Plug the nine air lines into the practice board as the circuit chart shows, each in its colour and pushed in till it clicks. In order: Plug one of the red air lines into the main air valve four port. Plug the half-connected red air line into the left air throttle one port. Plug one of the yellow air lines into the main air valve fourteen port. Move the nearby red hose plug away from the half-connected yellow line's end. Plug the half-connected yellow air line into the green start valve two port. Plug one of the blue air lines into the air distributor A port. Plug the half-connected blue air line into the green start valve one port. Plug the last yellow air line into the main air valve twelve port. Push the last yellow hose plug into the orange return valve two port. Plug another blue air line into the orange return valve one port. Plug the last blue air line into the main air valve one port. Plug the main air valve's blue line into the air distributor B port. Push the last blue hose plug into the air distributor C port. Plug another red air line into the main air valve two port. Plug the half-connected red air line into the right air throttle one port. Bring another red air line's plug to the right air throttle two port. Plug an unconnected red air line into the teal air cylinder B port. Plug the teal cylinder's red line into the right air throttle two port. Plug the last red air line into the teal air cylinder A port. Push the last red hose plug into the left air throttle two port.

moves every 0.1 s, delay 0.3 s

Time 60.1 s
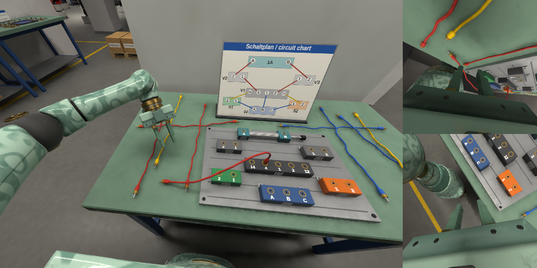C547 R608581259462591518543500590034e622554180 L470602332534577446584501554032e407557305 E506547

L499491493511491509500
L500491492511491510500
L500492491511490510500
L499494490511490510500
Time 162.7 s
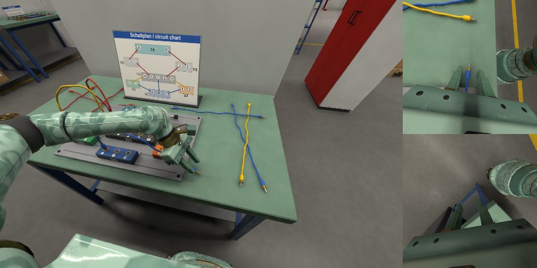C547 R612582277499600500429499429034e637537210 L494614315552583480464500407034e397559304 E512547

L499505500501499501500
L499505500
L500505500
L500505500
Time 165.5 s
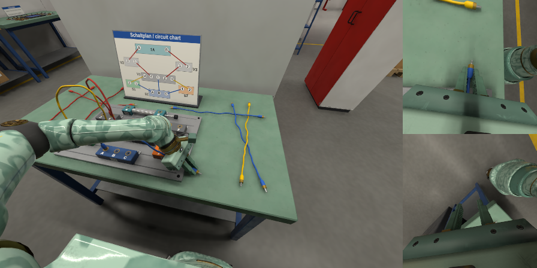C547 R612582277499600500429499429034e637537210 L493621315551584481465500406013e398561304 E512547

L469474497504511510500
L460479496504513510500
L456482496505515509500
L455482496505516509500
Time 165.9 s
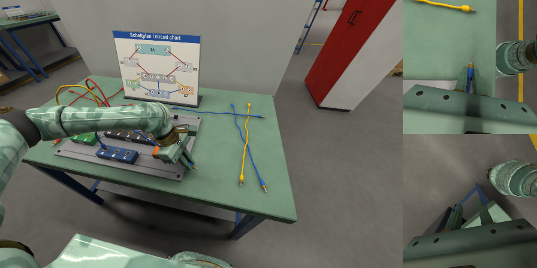C547 R612582277499600500429499429034e637537210 L487609315539590483459501409013e395551305 E512547

L455482496506516509500
L455482496506516509500
L455482497507515509500
L455483498507515508500
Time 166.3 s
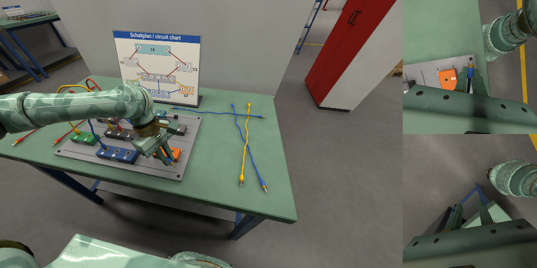C547 R612582277499600500429499429034e637537210 L468601313523596484440501420013e386543298 E512547

L455484499508516507500
L454486500508516507500
L454490502508515507500
L453492504509515506500
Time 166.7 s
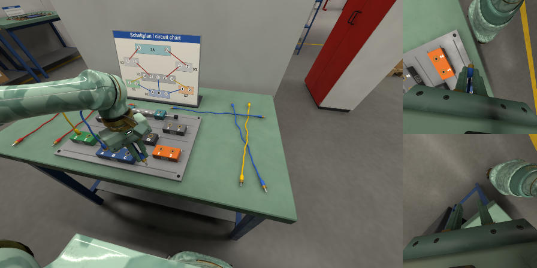C547 R612582277499600500429499429034e637537210 L448593312508599491423501436013e376538287 E512547

L452495506510515505500
L452497508510515505500
L453499509510515505500
L453500509510515504500
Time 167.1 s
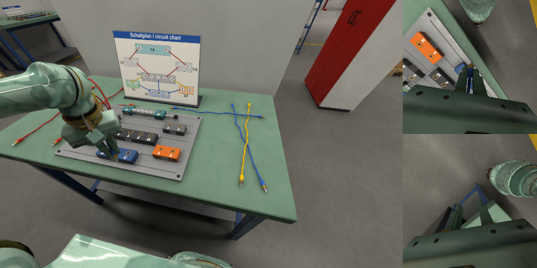C547 R612582277499600500429499429034e637537210 L428589313499600504410501456013e367537269 E512547

L453500510511515503500
L453500510511515502500e496506455
L454500510511515502500e499511459
L456500510511515501500e501512463
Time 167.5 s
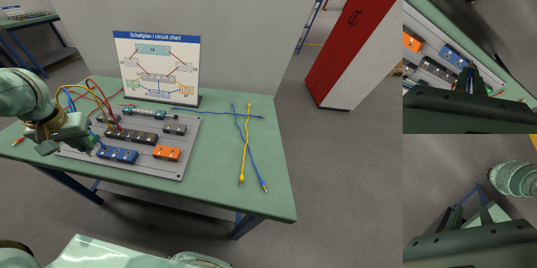C547 R612582277499600500429499429034e637537210 L407588317496598520402500478013e363537249 E512547

L461500513511515501500e502512472
L467501517512515500500e502513482
L475504523511515499500
L484505528511515499500
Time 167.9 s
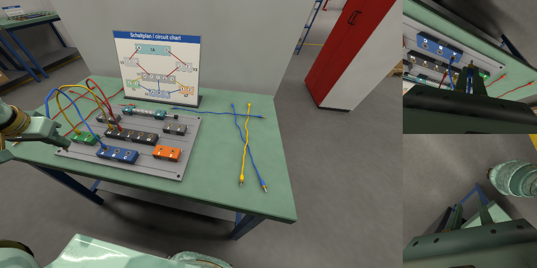C547 R612582277499600500429499429034e637537210 L388589322501593536400501501013e363542233 E512547

L496508535511515498500
L506510541511515498500
L511512543510514497500e500503533
L512514540509513497500
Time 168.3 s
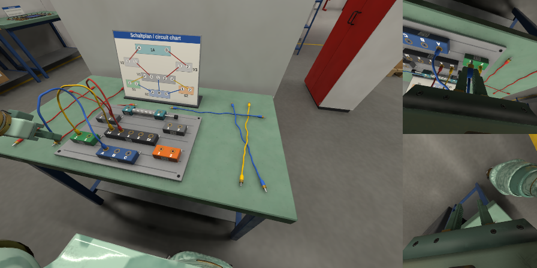C547 R612582277499600500429499429034e637537210 L378591333513586550403500524013e363546235 E512547

L509516526506509498500
L505517511
L503510502501501500500
L502503500
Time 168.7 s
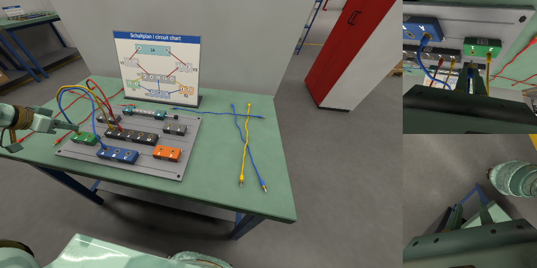C547 R612583278499600500430499429034e637537210 L382598350527578557410500543013e363546248 E512547

hold
hold
hold
hold
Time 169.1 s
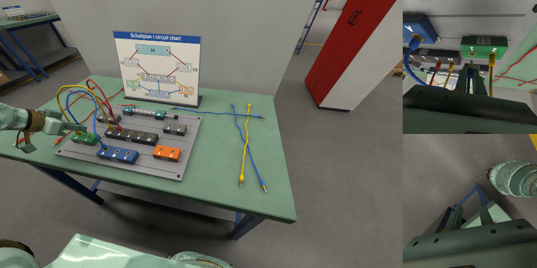C547 R612583278499600500429499429034e637537210 L382602352528577558411499545013e363545250 E512547

L501499500
L502499500
hold
hold
hold
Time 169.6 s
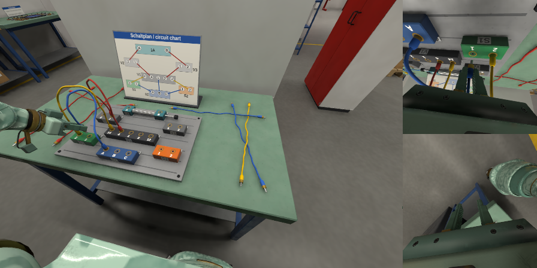C547 R612583278499600500429499429034e637537210 L383602352528577557411500545013e363545250 E512547

L500501500
L500503500
L499505499
L499506499
L500506499
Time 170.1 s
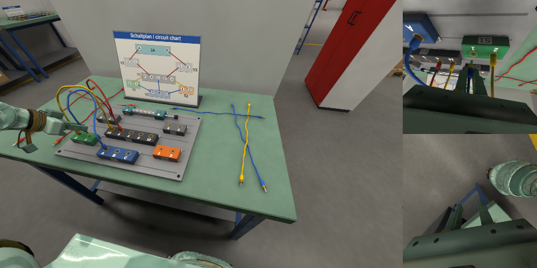C547 R612583278499600500429499429034e637537210 L383602352529577557411500545013e363545250 E512547

L500505499
L500505500
L500505500
L500505500
